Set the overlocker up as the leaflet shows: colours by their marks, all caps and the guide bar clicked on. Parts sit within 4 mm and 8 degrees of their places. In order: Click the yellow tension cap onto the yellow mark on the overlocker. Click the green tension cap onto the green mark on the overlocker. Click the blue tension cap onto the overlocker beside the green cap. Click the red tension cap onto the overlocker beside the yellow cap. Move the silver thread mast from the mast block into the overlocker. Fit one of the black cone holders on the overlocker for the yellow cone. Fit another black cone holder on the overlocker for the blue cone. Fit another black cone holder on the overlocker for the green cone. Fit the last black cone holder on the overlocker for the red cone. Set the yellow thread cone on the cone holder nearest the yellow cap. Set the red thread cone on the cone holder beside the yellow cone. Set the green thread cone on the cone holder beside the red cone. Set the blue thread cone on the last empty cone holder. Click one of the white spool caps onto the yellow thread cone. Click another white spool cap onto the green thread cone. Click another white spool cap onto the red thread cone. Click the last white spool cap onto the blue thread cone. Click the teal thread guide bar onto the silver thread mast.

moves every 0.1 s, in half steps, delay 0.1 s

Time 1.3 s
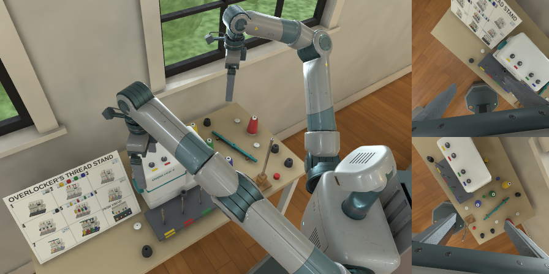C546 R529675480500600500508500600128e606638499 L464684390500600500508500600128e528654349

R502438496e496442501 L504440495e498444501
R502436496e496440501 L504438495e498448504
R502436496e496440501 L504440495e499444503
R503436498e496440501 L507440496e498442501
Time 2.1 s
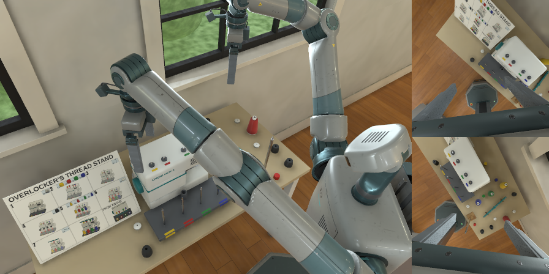C546 R530657480500600500508500600128e606621499 L464667391500600500508500600128e528636348

hold
R502494499
hold
hold
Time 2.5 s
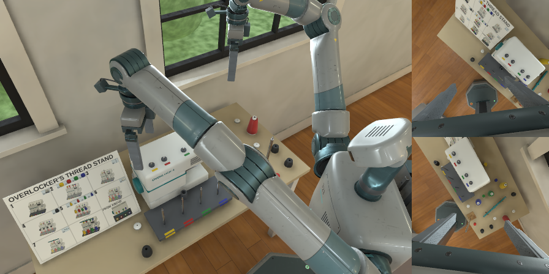C546 R529655480500600500508500600128e606618500 L464664390500600500508500600128e529630345

hold
hold
hold
hold
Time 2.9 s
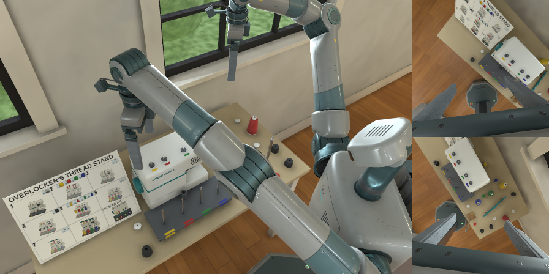C546 R530655480500600500508500600128e606618500 L464664390500600500508500600128e529630345

Le490514499
hold
hold
Le487516499
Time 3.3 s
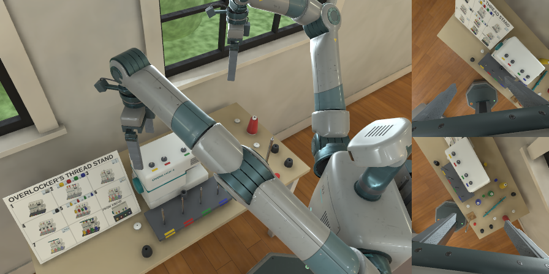C546 R530655480500600500508500600128e606618500 L464664390500600500508500600128e528630344

hold
hold
hold
hold
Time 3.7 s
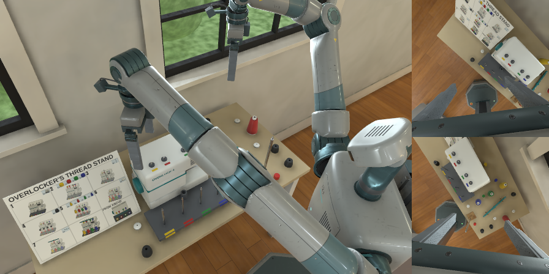C546 R529655480500600500508500600128e606618500 L464664390500600500508500600128e527631343

hold
hold
B501500499
B504502493
B510504483
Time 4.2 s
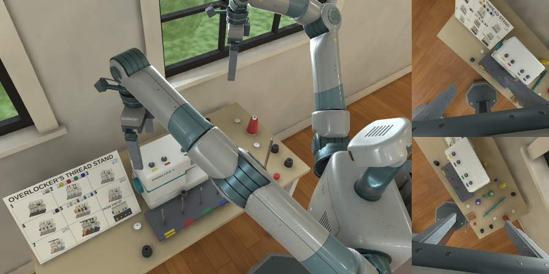C546 R530654480500600500508500600128e606618500 L464664391500600500508500600128e527631343

L502500496 B518507472
B525509462
B530511453
B535513444
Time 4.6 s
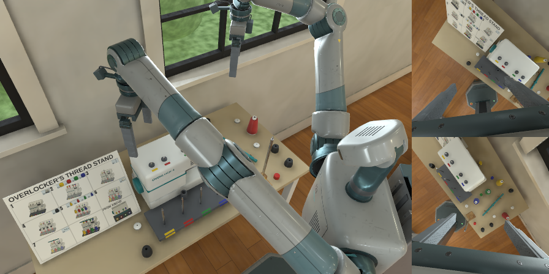C546 R533654486500600500517500599128e610618499 L459664403500600500517500599128e519632350

B540514437
B544515430
B547516426
B549517422
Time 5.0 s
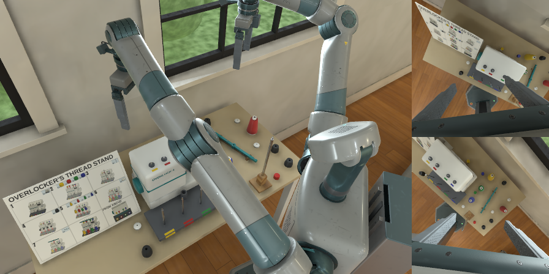C546 R542654500500600500539500592128e621618495 L452664435500600500539500592128e497632372

B551517420
B551517420
B551516421
B549516423
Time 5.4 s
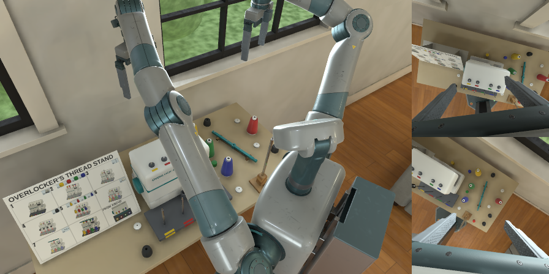C546 R553655511500600500557500582128e628618490 L452664466500600500557500582128e484632391

B546515427
B542515433
B538513439
B533512447
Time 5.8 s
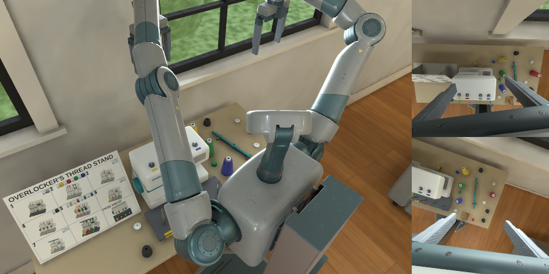C546 R567655519500600499573501568128e636618483 L458664497500600499573500568128e474632418

B528510456
B522508465
B515506475
B508504487
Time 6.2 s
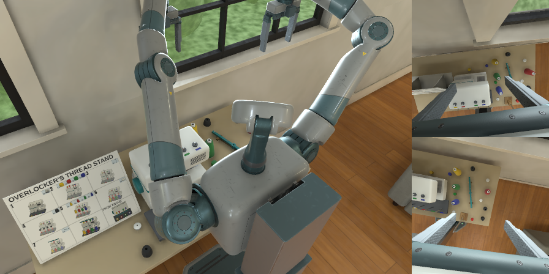C546 R575655523500600500581500559128e641618477 L465664514500600499581500559128e470631435

hold
hold
hold
hold
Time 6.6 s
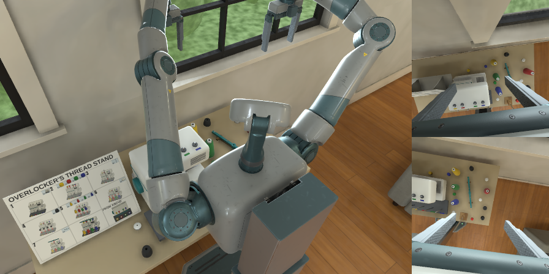C546 R577654522500600500582500558128e641618476 L466664515500600500582500558128e470631438

hold
hold
hold
hold
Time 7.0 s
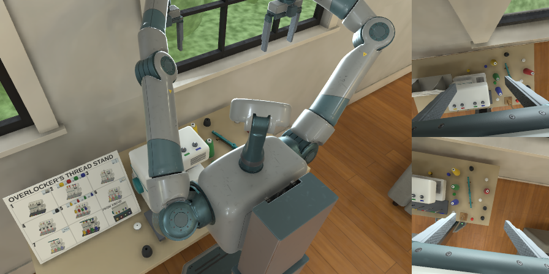C546 R576655523500600500582500558128e641618476 L466664516500600500582500558128e470632438

L492504481
L483510470
L466518451500496500500
L455524434
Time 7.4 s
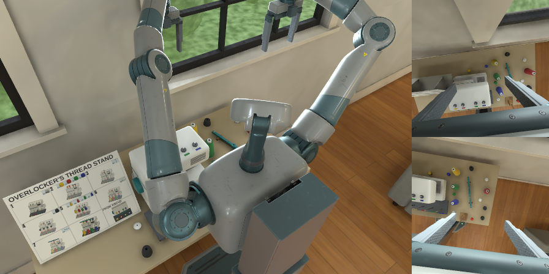C546 R577655523500600500582500558128e641618476 L464666513499600499581501558128e462626432

L444530417502492499500
L434536402502492499500e389450396
L425540389502490499500e391456387
L420542380499488498500e396466384
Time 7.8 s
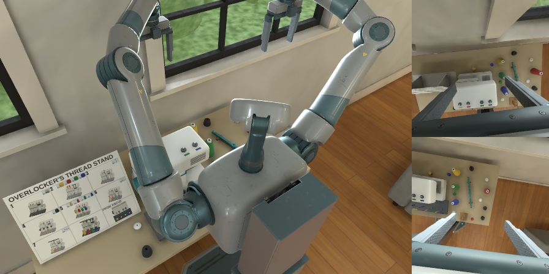C546 R576654522500600500582500558128e641618476 L455670502499600500579500561128e449619420

L415540377499488498500e400476384
L415540377499486498500e406484385
L412540376499486498500e413492385
L414538375500486500500e411506386
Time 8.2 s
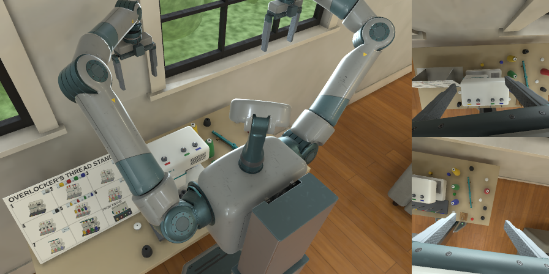C546 R576654522500600500582500558128e641618476 L442677483500600500575500566128e433614401

L414536375500486500500e405524388
L414536375500486500500e410530387
L412536376499484498500e412540388
L412536376499484498500e413552389
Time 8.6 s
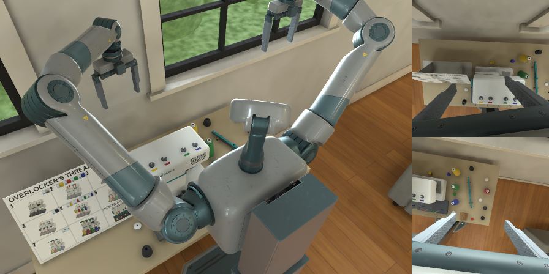C546 R576654522500600500582500558128e641618476 L428683464500600501569500572128e418615381

L412536376498484501500
L413536378498486501500
L413536378498486501500e435568385
L415538377500486500500e439574385
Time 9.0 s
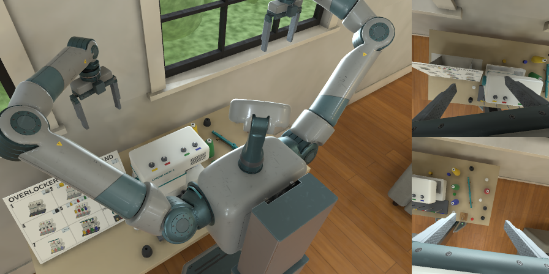C546 R576654522500600500582500558128e641618476 L412690443500600500562500578128e403625358

L415540377500486500500
L415540377500486500500
L413540378498486501500e468570389
L414540379498486501500e472580392
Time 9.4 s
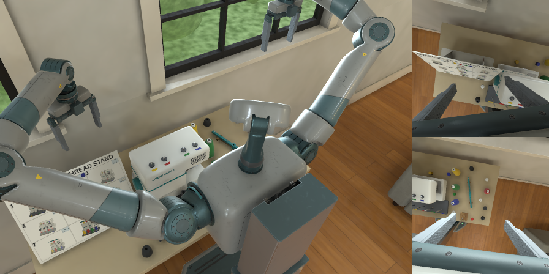C546 R576654522500600500582500558128e641618476 L400695426500600501557499582128e396635343

L414538382498488501500e473592400
L415538388498490501500e478594407
L422534398e486580421
L439526421498496501500
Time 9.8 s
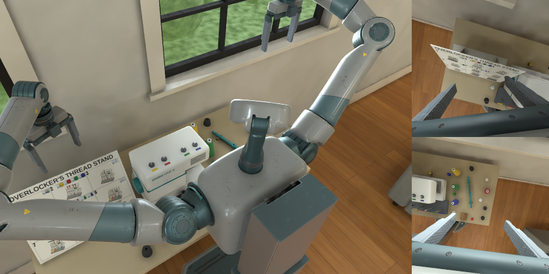C546 R576654522500600500582500558128e641618476 L386701408500600501551499586128e392649326

L458516446
L479506471
hold
hold
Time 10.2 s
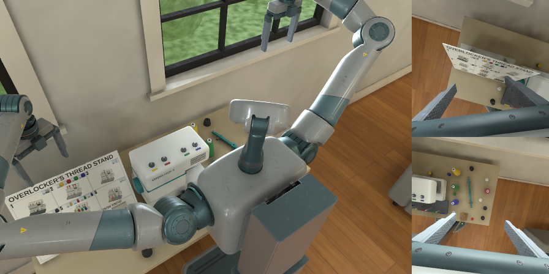C546 R576654522500600500582500558128e641618476 L379704400500600500550500586128e391657318

L501498497
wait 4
L503496498
hold
hold
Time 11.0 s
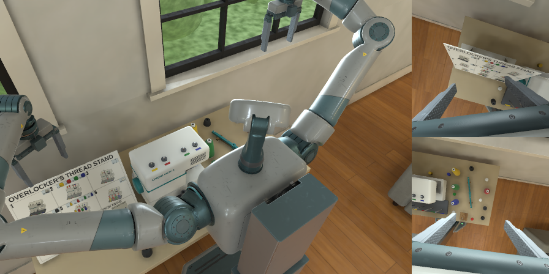C546 R576654522500600500582500558128e641618476 L379704400500600500550500586128e391657318

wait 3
R504500499
R506500498501502502500
R511500498501504502500
R515500497501506502500
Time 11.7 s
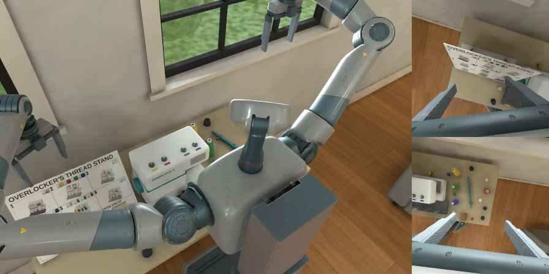C546 R576654522500600500582500557128e641618476 L379704400500600500550500586128e391657317

R519500497502508503500
R524500496502508503500e518506488
R527500497502510506500e521506484
R531502496502512506500e524508482
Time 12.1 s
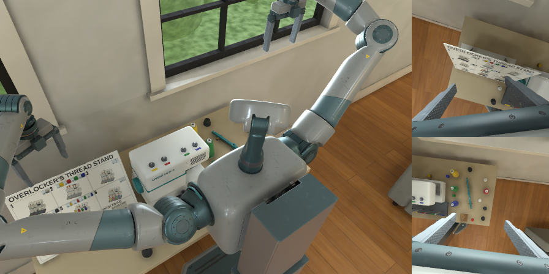C546 R580655522498600501585501553128e644620475 L379704400500600500550500586128e391657318

R533504495502514506500e530512483
R536506496502514506500e532516484
R537506495503514508500e536518481
R539508494503516508500e539522479
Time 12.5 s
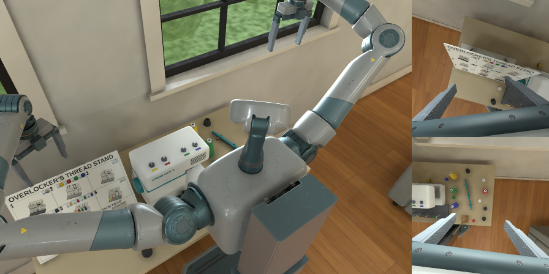C546 R585656522494600502588504547128e650622472 L379704400500600500550500586128e391657318

R541510493501518509500e541524478
R543514493502518511500e543528479
R543516493502520511500e545532478
R543520493500520512500e546536479
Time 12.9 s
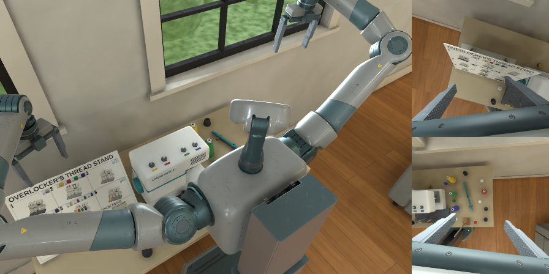C546 R590657521490599504592508539128e655625469 L379704400500600500550500586128e391657318

R541522493500520512500e546540479
R538524492500520514500e546544479
R535528491500520514500e547548481
R532530491498520516500e546552482
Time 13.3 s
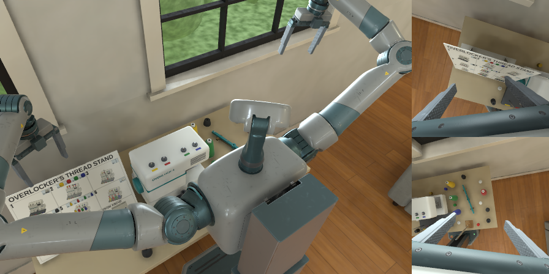C546 R596661520483598506595515529128e663632465 L380704400500600500550500586128e391657318

R529532490498520516500e543554486
R525536491497518517500e542558487
R521538491497518517500e539562491
R513540491497516517500e537564495
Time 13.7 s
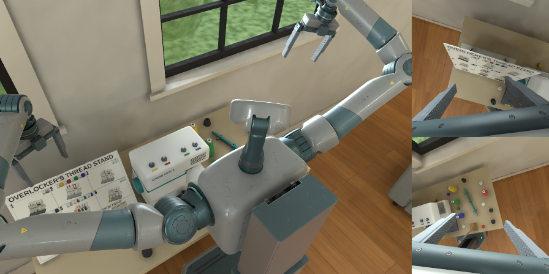C546 R601666519475597507595524519128e670641462 L380704400500600500550500586128e391657318

R506542491495516518500e535570499
R499542491495514518500e530568502
R492542491495514518500e526570507
R485540491495512518500e522574512
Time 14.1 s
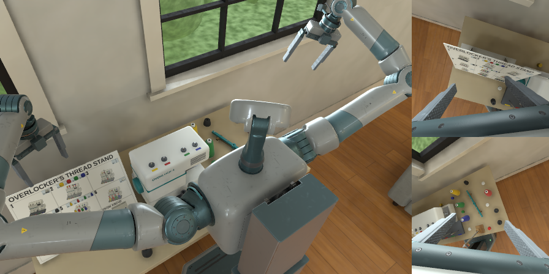C546 R602673518466594507594533509128e676651462 L380704400500600500550500586128e391657318

R477538491493512519500e517572515
R470536494494510520500e511572521
R462532494494508520500e506570527
R455526496494504520500e502570532
